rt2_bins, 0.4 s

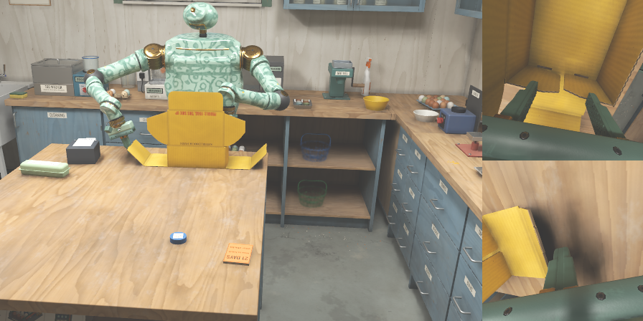R 435 -299 47, 1 34 -94, -4 -94 -34, 0. L 448 132 106, 1 0 -100, -100 3 -1, 71. Base. Camera 2470 198 764, -94 0 -35, -1 100 2

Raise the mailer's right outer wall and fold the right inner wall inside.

0 123 150 118 128 128 128 162 128 128 128 128 128 128 89 128 128 128
